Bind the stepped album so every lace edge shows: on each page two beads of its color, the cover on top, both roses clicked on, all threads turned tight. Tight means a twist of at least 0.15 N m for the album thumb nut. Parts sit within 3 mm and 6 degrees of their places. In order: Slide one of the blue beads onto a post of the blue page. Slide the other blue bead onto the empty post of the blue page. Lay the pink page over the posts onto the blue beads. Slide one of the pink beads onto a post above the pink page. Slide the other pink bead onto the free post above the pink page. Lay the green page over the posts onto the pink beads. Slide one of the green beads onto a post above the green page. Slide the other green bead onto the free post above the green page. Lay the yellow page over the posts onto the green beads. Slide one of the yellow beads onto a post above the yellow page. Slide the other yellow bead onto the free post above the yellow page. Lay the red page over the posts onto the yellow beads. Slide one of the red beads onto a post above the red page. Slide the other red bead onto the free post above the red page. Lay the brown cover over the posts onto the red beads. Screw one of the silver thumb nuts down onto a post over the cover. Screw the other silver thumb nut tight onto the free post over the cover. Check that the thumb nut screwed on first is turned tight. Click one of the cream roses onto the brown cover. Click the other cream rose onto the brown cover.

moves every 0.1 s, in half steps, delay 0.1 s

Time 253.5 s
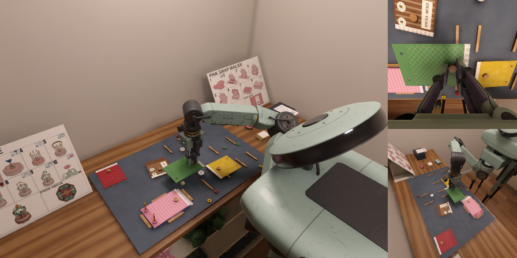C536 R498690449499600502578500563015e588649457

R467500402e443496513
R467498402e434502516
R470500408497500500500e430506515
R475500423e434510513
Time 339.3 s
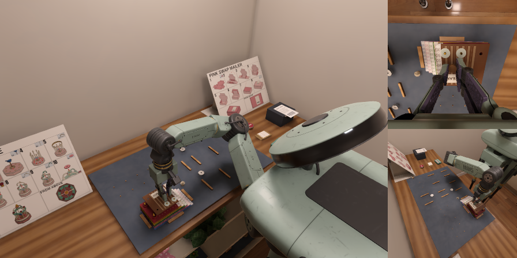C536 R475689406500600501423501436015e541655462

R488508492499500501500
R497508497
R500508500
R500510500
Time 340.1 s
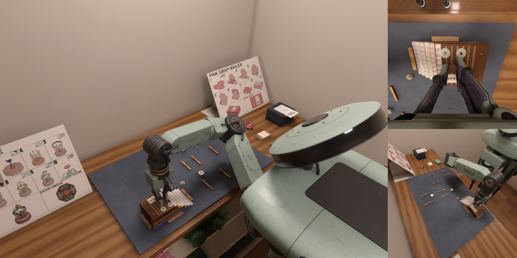C536 R472694405500600500423500437015e538656462

hold
hold
R500502500
R500502500
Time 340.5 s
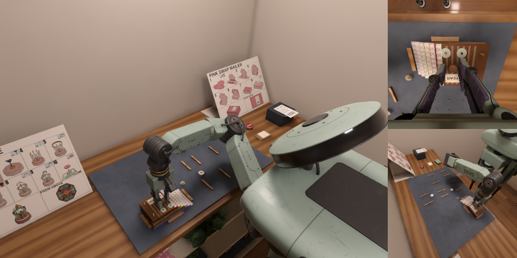C536 R473694405500600500423500437026e538657462

hold
hold
R500496500
R503490503500500500510
R518474522
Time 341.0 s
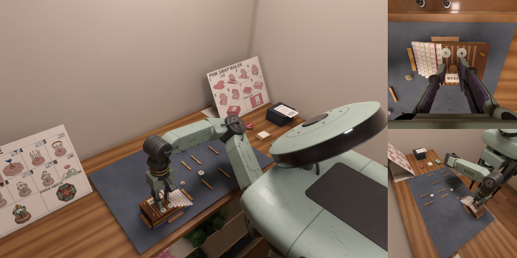C536 R473694405500600500423500437026e538657462

R536462546500502500500
R554472568e579506518
R562494578500502500500e605500512
R566512585e617506509
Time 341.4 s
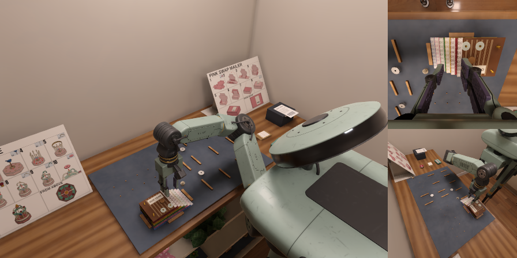C536 R481688416499600500422500437036e548657464

R568524583500502497500e616506500
R563530582e610512495
R565532583501502499500e608508485
R565532580500504500500e601514481
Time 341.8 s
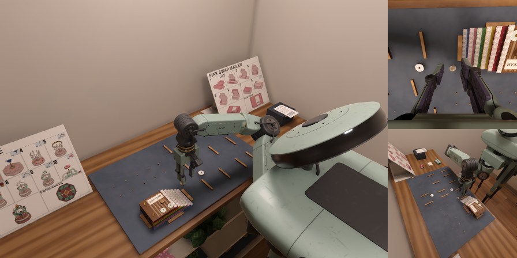C536 R496694434500600500421500439036e574659465

R563532579e596504471
R553528567e572504474
R539520549
R521510527
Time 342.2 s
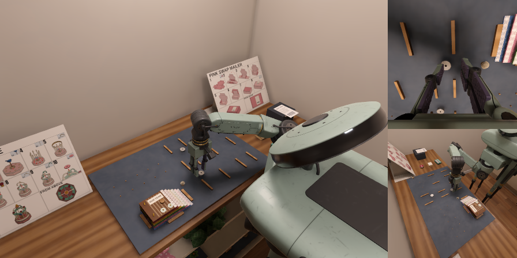C536 R508700450500600499420499440036e594661460

R508504510
hold
hold
R497514500
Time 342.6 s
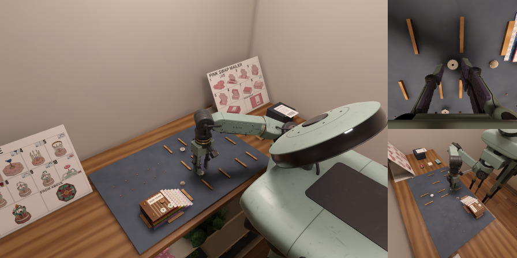C536 R510701452500600500420499440036e597663459

R497528500
R499530501
R500522500
R500514500
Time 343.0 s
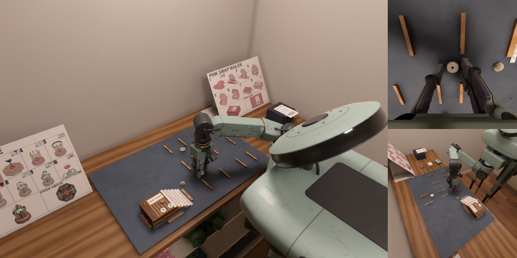C536 R510706453500600500420500440036e597665460

R500508500
hold
hold
R500500500500500500485
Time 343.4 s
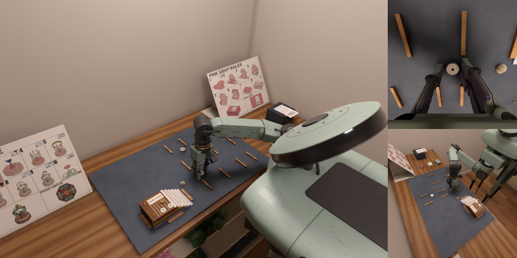C536 R510708453500600500420500440036e598666460

hold
hold
hold
hold
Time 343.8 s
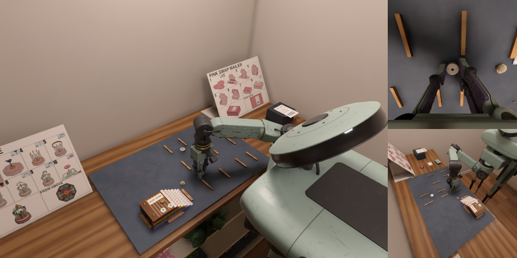C536 R510708453500600500420500440024e598666460

hold
R500488500500500500495
R496474496
R476464478500488500500
R454462458501476499500
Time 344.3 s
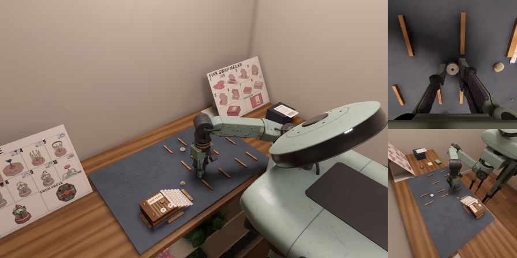C536 R509704452500600500421500439024e595664461

R438462443501468499500e424464515
R432466438500464500500e417468514
R432470438499462501500e413476513
R434472442499464501500e414480508
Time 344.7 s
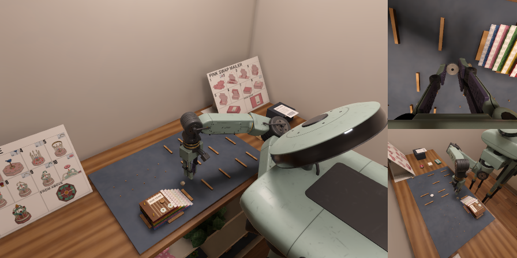C536 R495696439501600500438501421024e577657464

R435474441499462501500e411482503
R435476441500462500500
R435480441500462500500
R436482442499462501500
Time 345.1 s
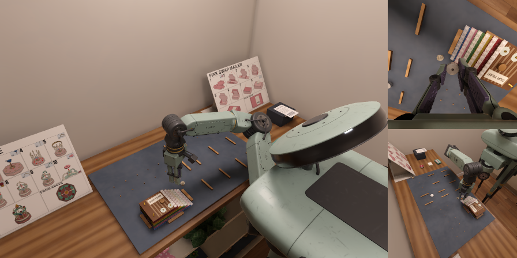C536 R481690427501600500463501407024e557653464

R432486441499462501500
R431490440499462501500
R428494434500462503500e408492473
R426496433501464501500e411490467
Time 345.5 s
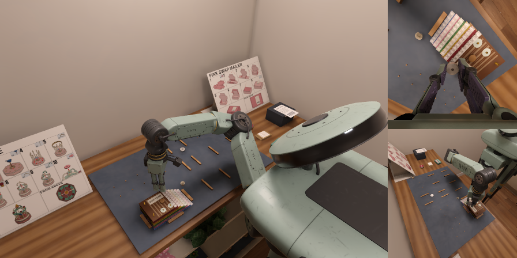C536 R468688415501600500488500401024e541652461

R436498442500470500500e423494468
R451500456499478501500
R472500477
hold
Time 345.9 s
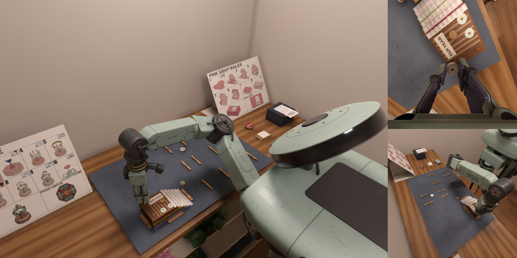C536 R454687402501600500511500401024e523651453

R500500500
R500500500500500500500
R500500500
R503502500
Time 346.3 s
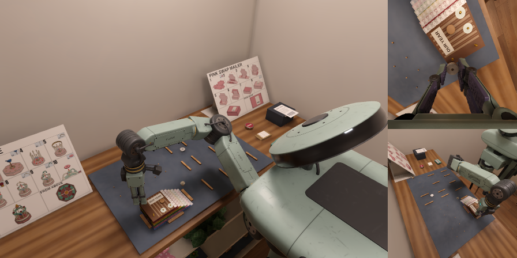C536 R453687402500600500511500401024e523651453

R513508501
R518516501
R513516501
R504514501
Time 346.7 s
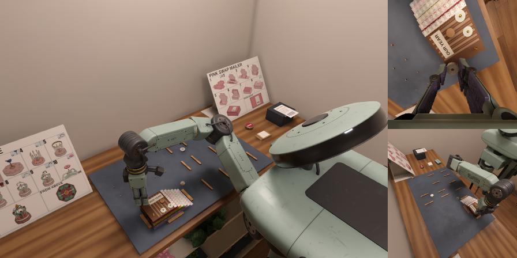C536 R456689402500600500511500401024e525652455

R501510501
R500510500
R500510500
R500510500
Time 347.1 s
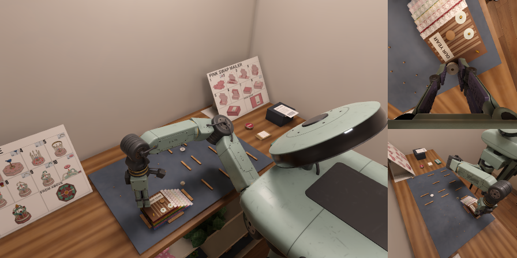C536 R456692402500600500511500401024e525653456

R500508500
R500506500
hold
hold
R500504500500544500500
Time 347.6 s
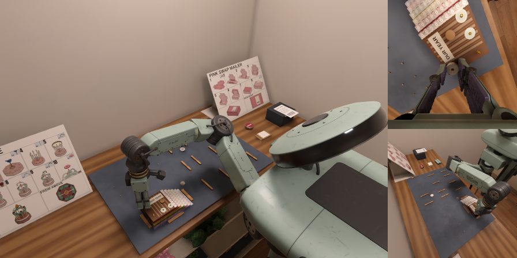C536 R456693402500600500511500401024e525654456

R500504500500590500500e511480494
R500504500500606500500e508486497
R500504500500606500500e501500501
R500504500500610500500e500500500
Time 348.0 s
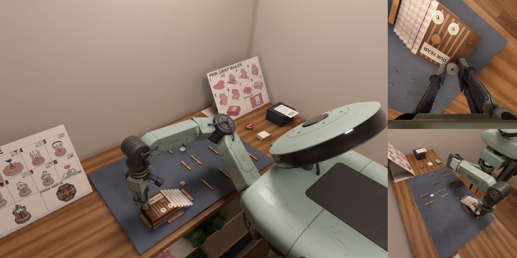C536 R456693402500600500451500413024e527651455

R500504500500608500500e500502500
R499504499500610500500e499506501
R499504499500610500500e500500500
R499504499500610500500e499504501
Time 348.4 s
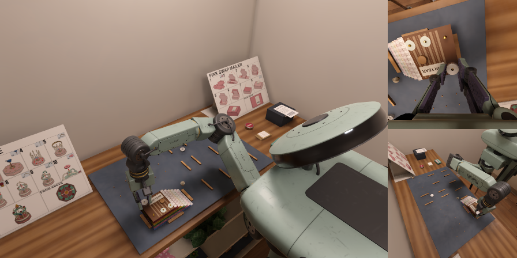C536 R456693402500600500403500475024e527651455

R499504499500608500500e500504503
R499504499500610500500e500504503
R499504499500610500500e499504501
R497504500500610500500e503498500
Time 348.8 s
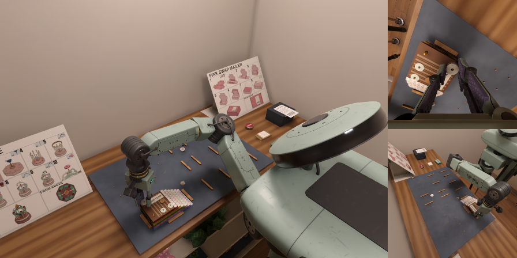C536 R457693402500600500415500553024e526651455

R497504500500610500500e503498500
R497504500501610501500e503496500
R499504501501610501500e500504503
R499504501499612501500e501500501
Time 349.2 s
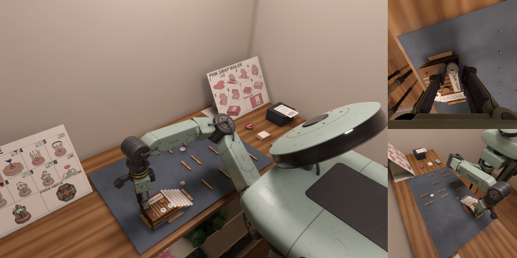C536 R456693402500600500481500598024e527651455

R499504501499608501500e501502501
R499504501500608500500e499504501
R499504501500610500500e500500500
R499504501500610500500e499504501
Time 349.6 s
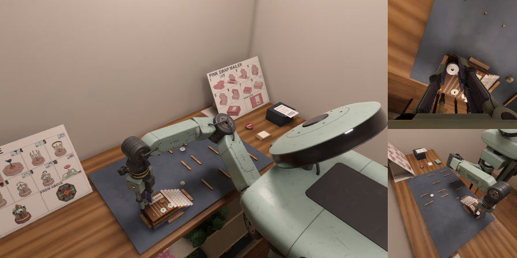C536 R456693402500600500557500582024e527650455

R499504501500610500500e500502500
R499504501500608500500e499504501
R499504501500608500500e499506504
R499504501500610500500e503498500
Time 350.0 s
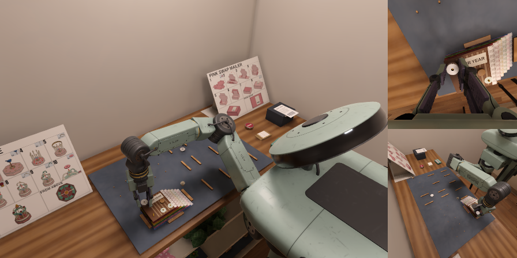C536 R456693402500600500597500524024e527651455

R500504500500602500500
R501504501500566500500
hold
R501504501500504500500
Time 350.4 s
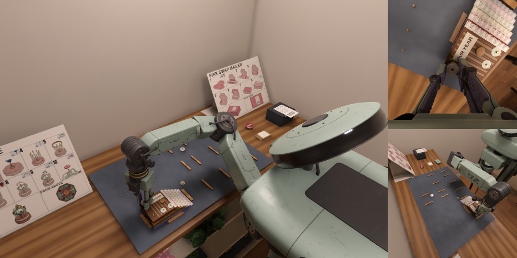C536 R456694402500600500590500457024e528647454

hold
R500500500500500500500
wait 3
R500500500500500500510
R500500500500500500508
hold
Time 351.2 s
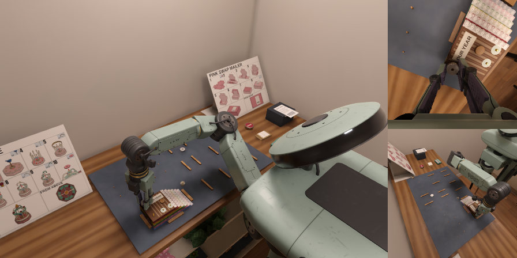C536 R456694402500600500590500457025e528647454

hold
R500500500500496500500
R500502500500464500500
R500504500500424500500
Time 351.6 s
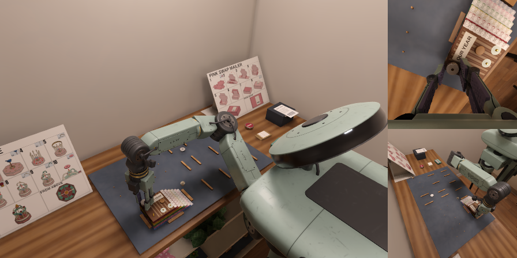C536 R456693402500600500592500461032e528649454

R500504500500402500500
R500500500500398500500e476546511
R501500499500394500500
R500500500500396500500e482530505
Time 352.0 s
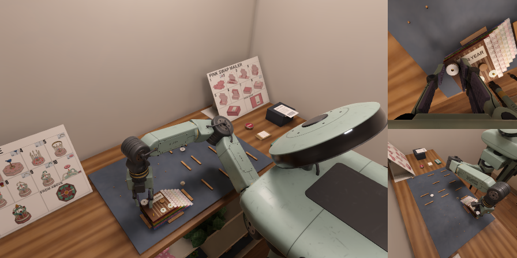C536 R456694402500600500597500523032e524656456

R500500500501396501500e493510502
R500500500500396500500e497502500
R500502500500396500500e499500499
R500500500500394500500e504492498
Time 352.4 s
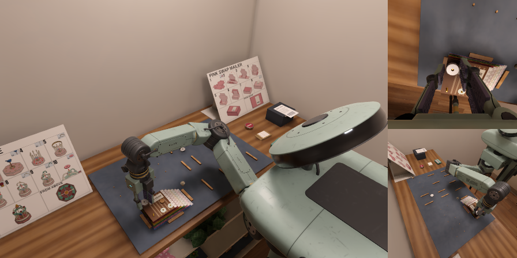C536 R456694402500600500554500584032e522660457

R500500500500396500500e501496499
R500500500500398500500e501496499
R500500500500394500500e497504500
R500500500500396500500e500500500
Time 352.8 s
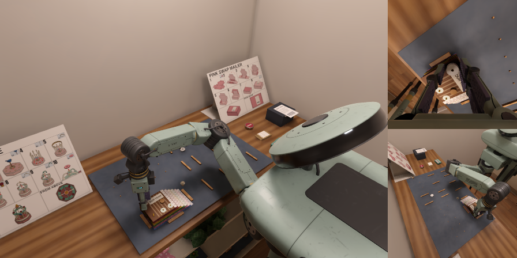C536 R456694402500600500469500595032e522659457

R500500500500394500500e497504500
R500500500500396500500e500500500
R500500500500396500500e497504500
R500500500500398500500e500498500
